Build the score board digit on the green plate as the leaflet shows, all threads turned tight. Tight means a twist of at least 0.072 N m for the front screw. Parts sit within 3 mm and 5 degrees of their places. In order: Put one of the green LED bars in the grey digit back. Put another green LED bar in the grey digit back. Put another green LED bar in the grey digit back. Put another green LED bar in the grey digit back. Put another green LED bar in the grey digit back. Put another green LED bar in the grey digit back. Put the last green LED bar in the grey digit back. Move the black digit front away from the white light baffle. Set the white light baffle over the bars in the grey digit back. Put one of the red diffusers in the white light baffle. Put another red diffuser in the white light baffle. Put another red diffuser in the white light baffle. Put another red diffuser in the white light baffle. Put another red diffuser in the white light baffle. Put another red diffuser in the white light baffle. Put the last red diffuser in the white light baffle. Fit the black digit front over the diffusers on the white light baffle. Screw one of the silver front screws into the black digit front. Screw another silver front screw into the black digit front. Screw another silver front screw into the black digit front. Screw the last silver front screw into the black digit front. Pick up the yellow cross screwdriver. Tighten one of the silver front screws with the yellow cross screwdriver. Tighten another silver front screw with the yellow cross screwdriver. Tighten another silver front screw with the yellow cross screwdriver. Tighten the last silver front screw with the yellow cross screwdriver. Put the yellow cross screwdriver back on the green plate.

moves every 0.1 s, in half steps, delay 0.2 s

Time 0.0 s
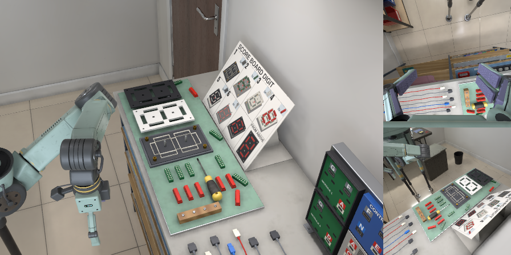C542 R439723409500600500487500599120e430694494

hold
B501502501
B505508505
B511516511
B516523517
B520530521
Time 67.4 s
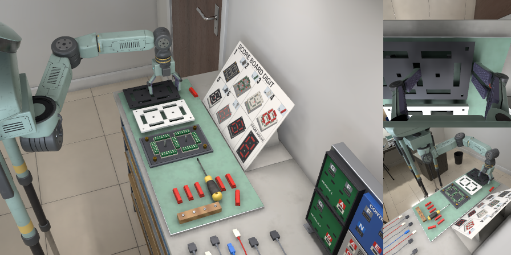C542 R474770609499600501595500532104e387709585

hold
R500480500
R500456500500502500503
R503428492
R509420475500500500500
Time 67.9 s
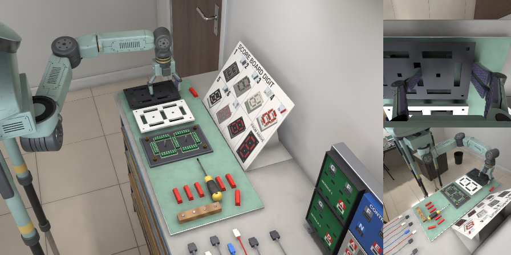C542 R474767609500600501595500531103e387707585

R523438441
R536474406
R545494383500498500500
R545500380
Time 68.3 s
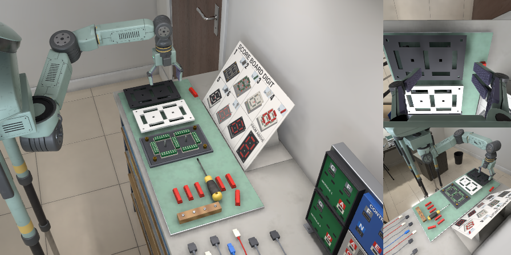C542 R478754601500600501595500531107e390700583

R541512390
R535526410
R522536448e523520503
R509538477e510524507
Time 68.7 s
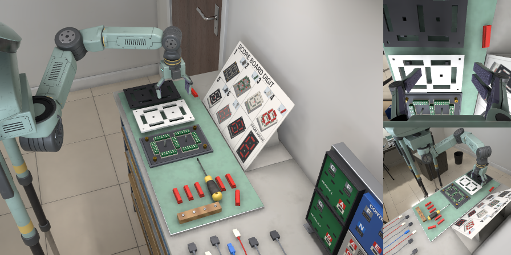C542 R486755577500600502595500532107e397698581

R501530496
R500516500
R500506500
R500504500
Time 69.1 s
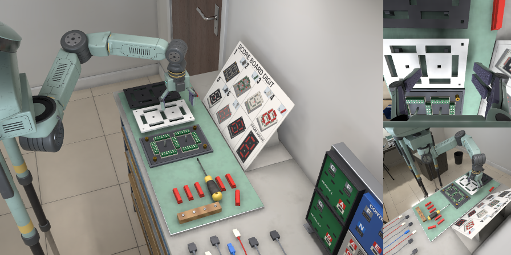C542 R489762572500600501595500532107e399701582

hold
hold
hold
R500510500499500499500
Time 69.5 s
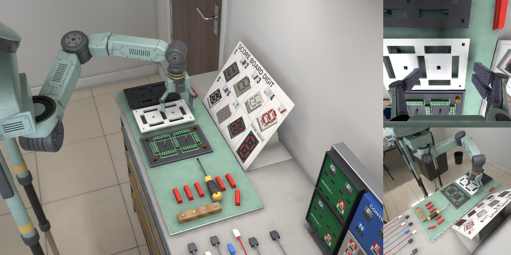C542 R489762572500600501595500532107e399701582

R499522501
R499524501
R499518501
R500516500
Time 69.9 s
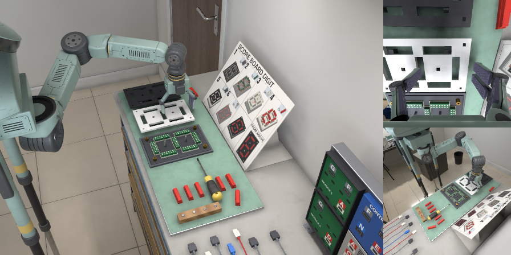C542 R488766573500600500595500532107e398703583

R500514500
R500508500
hold
hold
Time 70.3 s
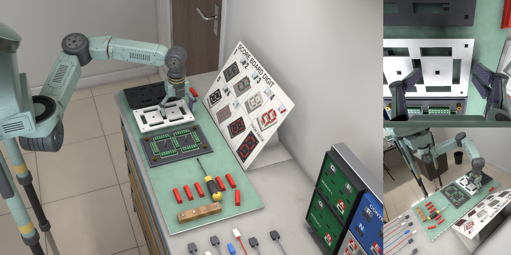C542 R488768573500600500595500532107e398704583

R500500500499498501488
hold
R500502500500500500500
hold
hold
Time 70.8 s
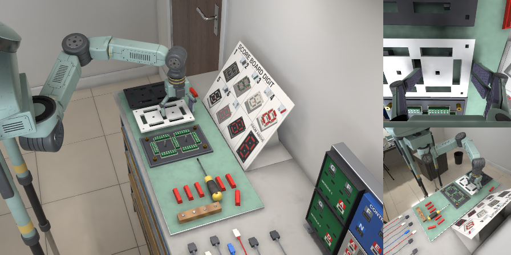C542 R488768573500600500594500533101e399704583

hold
R500500500500500500493
R500500500500500500504
hold
hold
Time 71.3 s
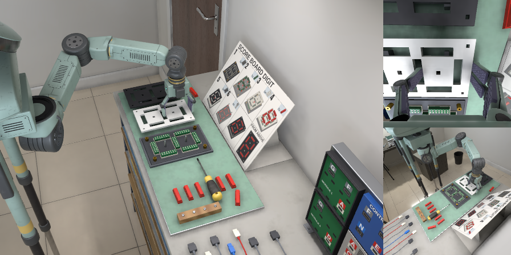C542 R488769573500600500595500533099e399704583

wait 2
R500494500
R501484499
R501462499
R501446496
R506450477
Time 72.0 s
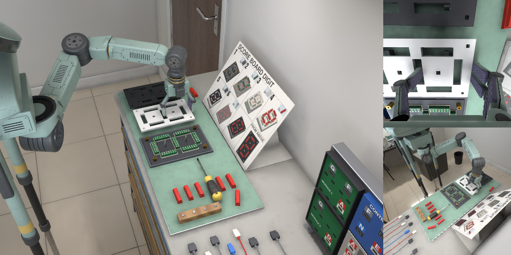C542 R488766572500600500595500533099e399703582

R515468452
R524488427
R529496407
R532500399
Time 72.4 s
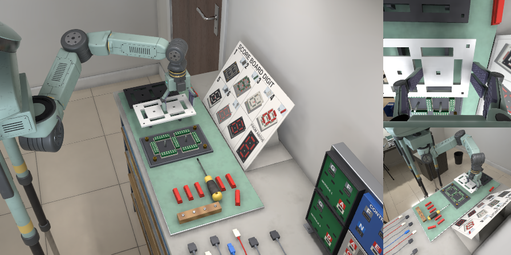C542 R490758566500600500594500533099e402698580

R532500399
R529498404499502501500e555502479
R527500413e557526487
R519504439e541530493
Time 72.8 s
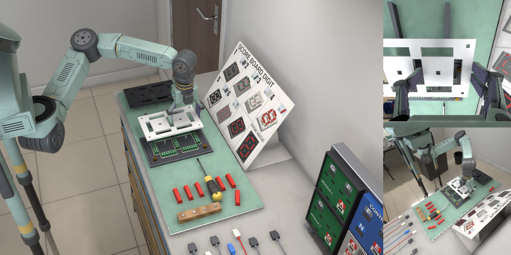C542 R497758545500600500595500533099e414697575

R512510466e523520497
R504510487
R500508497
R500506500
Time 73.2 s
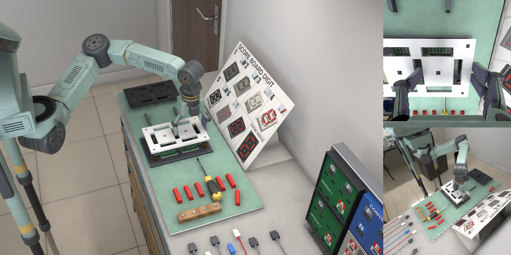C542 R501759534500600500595501532099e420701574

hold
hold
hold
R499502501
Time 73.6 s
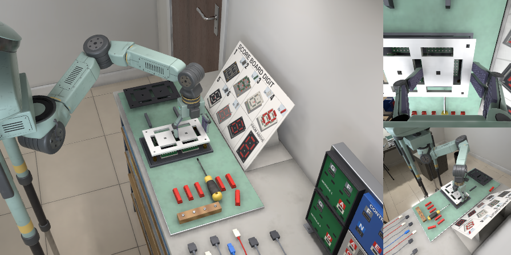C542 R501761534500600500595501532099e420701574

R500504503
R499506501
R500506500
R500506500
R500504500
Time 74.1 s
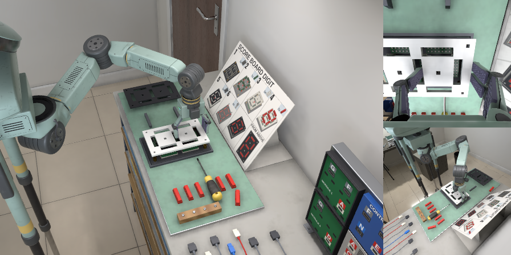C542 R501762534500600500595500532099e420702575

R500502500
hold
hold
hold
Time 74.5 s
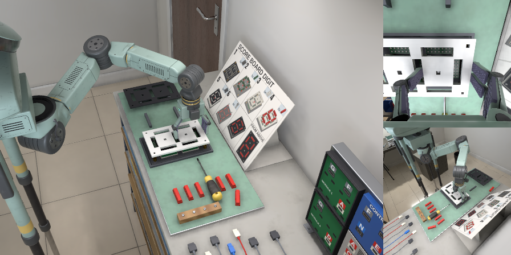C542 R501763534499600500595501532099e420702575

R500506500
R500514500
R500518500
R500514500
R500510500
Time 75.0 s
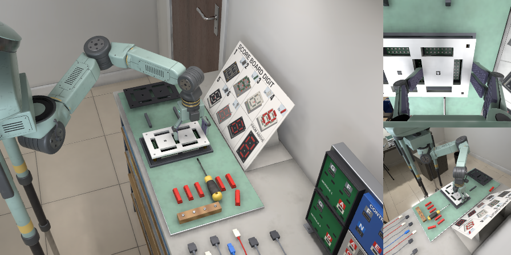C542 R501765534500600500595501532099e420703575

R500508500
hold
hold
R500504500500498500510
